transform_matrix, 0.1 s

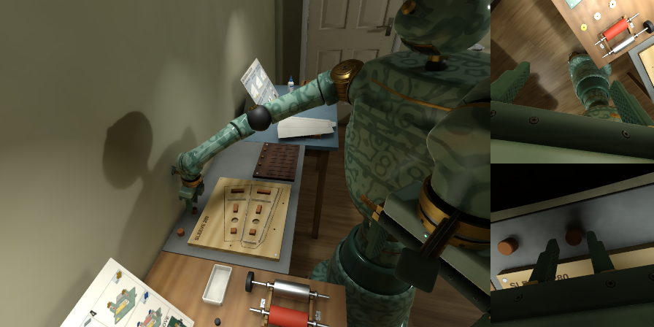R 611 -396 46, 14 -11 -98, -64 -77 0, 39. L 451 291 443, 0 0 -100, 0 -100 0, 110. Base. Camera 678 357 762, -30 -74 -60, -90 43 -8
right matrix: 0.757 -0.639 0.135 0.611 -0.629 -0.769 -0.112 -0.396 0.176 0.000 -0.984 0.046; gripper: 0.039
left matrix: 1.000 0.001 0.000 0.451 0.001 -1.000 0.000 0.291 0.000 0.000 -1.000 0.443; gripper: 0.110
base: 0.000 0.000 0.000

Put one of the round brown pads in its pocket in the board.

right matrix: 0.757 -0.639 0.135 0.610 -0.629 -0.769 -0.112 -0.395 0.175 0.001 -0.984 0.034
left matrix: 1.000 0.001 -0.001 0.451 0.001 -1.000 0.000 0.291 -0.001 0.000 -1.000 0.443
